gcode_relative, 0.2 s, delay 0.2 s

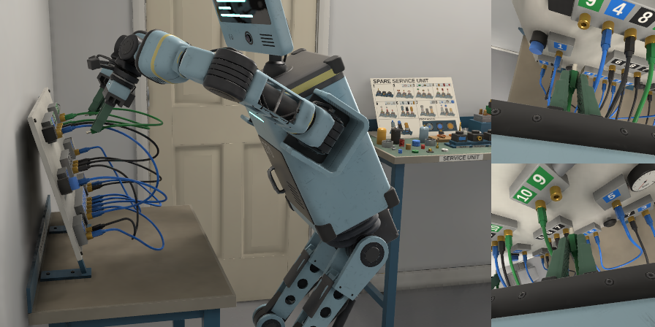R 610 -132 378, 53 29 -80, -17 -88 -44, 13. L 604 149 379, 51 2 -86, 3 -100 0, 13. Base. Camera 611 1815 674, -22 -95 -23, -97 22 1

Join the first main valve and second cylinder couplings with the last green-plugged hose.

T1 G91 G1 X2.3 Y0.9 Z0.6 A0.0 B0.0 C0.0 S0.1
T2 G91 G1 X2.0 Y-0.4 Z-0.3 A0.0 B0.0 C0.0 S0.4
